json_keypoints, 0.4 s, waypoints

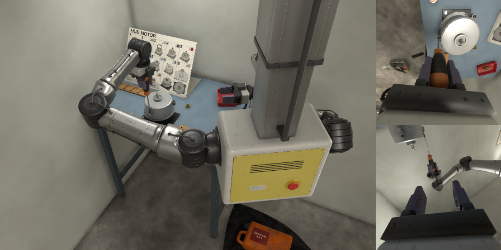R 452 60 1008, -2 100 0, -100 -2 0, 56. L 500 400 1071, 0 0 -100, 73 -68 0, 29. Base. Camera -666 279 1922, 72 -3 -69, -9 -100 -4
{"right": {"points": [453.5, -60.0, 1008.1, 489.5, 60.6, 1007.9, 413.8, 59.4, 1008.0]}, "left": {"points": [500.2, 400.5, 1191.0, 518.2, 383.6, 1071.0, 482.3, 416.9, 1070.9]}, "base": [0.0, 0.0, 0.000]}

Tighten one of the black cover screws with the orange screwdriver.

{"right": {"points": [453.7, -60.1, 1008.1, 489.7, 60.5, 1007.9, 414.0, 59.3, 1007.8]}, "left": {"points": [501.3, 400.0, 1191.4, 522.5, 405.2, 1071.4, 480.7, 395.0, 1071.3]}, "base": [0.2, -0.1, 0.000]}
